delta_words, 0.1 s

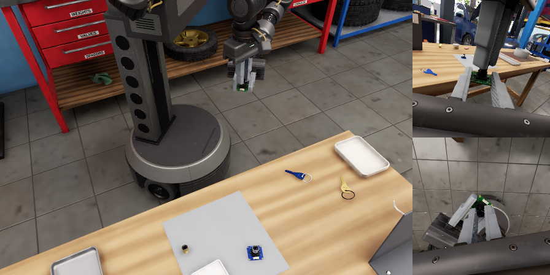R 81 506 738, 0 100 0, -77 0 -64, 13. L 82 540 741, -20 0 -98, -98 0 20, 31. Camera 1393, -3 71 71, 100 4 0

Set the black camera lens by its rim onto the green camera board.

R down 3 tipaway 0 close 4 L right 0 close 6
